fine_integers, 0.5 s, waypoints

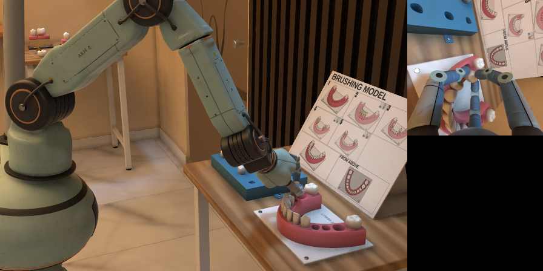R 524 -236 98, 71 34 -61, 65 -66 39, 15, tips 0 -19 146, 7 4 142, -17 10 146. Base. Camera -80 -1207 658, 33 87 -36, 93 -36 -2
52393,-23642,9783,24806,12871,13636,1539,0,-1938,14611,713,419,14194,-1693,954,14626,0,0,0

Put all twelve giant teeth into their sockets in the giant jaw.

52257,-23727,9332,24836,12749,13605,83,0,-844,14113,478,261,14050,-701,-331,13940,2,-1,0
